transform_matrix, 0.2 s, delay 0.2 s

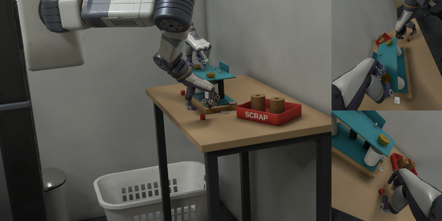R 482 -148 31, 0 0 -100, 100 -2 0, 22, tips 16 21 106, 17 73 108, 7 43 74, -10 40 66, -22 39 59. L 548 104 113, 1 1 -100, -45 89 0, 13, tips 17 -27 107, 18 -65 108, 6 -45 62, -10 -43 56, -22 -42 51. Base. Camera -4 -1795 540, 21 94 -28, 97 -24 -8
right matrix: 0.018 1.000 0.002 0.482 1.000 -0.018 -0.003 -0.148 -0.003 0.002 -1.000 0.031; gripper: 0.022; thumb: 0.016 0.021 0.106; index: 0.017 0.073 0.108; middle: 0.007 0.043 0.074; ring: -0.010 0.040 0.066; little: -0.022 0.039 0.059
left matrix: -0.891 -0.453 0.006 0.548 -0.453 0.891 0.007 0.104 -0.008 0.003 -1.000 0.113; gripper: 0.013; thumb: 0.017 -0.027 0.107; index: 0.018 -0.065 0.108; middle: 0.006 -0.045 0.062; ring: -0.010 -0.043 0.056; little: -0.022 -0.042 0.051
base: 0.000 0.000 0.000

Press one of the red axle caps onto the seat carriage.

right matrix: 0.018 1.000 0.002 0.482 1.000 -0.018 -0.002 -0.149 -0.002 0.002 -1.000 0.031; middle: 0.007 0.044 0.073; little: -0.021 0.039 0.059
left matrix: -0.980 0.197 0.004 0.547 0.197 0.980 0.004 0.102 -0.003 0.005 -1.000 0.113; gripper: 0.000; thumb: 0.018 -0.036 0.103; index: 0.020 -0.055 0.104; little: -0.021 -0.042 0.050
